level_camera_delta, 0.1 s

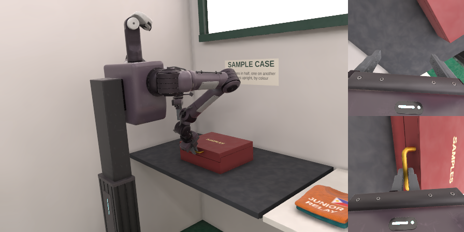R 77 549 1568, 30 79 53, 65 -58 50, 10. L 7 410 1888, 0 100 -1, -13 -1 -99, 110. Base. Camera 653, -2 21 98, 100 8 0

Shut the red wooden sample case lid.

R500500500501501501497 L500500500500500500500 B500500500
